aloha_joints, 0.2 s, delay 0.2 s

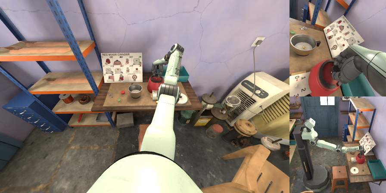R joints 17 73 39 34 -94 -57, 847 -109 186, 1 1 -100, 67 74 1, 23, tips 20 33 148, 31 76 150, 9 75 150, -14 52 67. Torso joints 464. Base. Head 0 46. Camera 111 0 665, 69 0 -72, 0 -100 0
[0.301, 1.279, 0.685, 0.593, -1.637, -0.995, 0.20, 0.020, 0.033, 0.148, 0.031, 0.076, 0.150, 0.009, 0.075, 0.150, -0.014, 0.052, 0.067, 0.464, 0.000, 0.000, 0.000, -0.001, 0.803]

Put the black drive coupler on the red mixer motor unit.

[0.303, 1.259, 0.651, 0.592, -1.594, -1.026, 0.08, 0.020, 0.049, 0.144, 0.029, 0.069, 0.148, 0.008, 0.067, 0.147, -0.014, 0.052, 0.067, 0.464, 0.000, 0.000, 0.000, -0.004, 0.803]
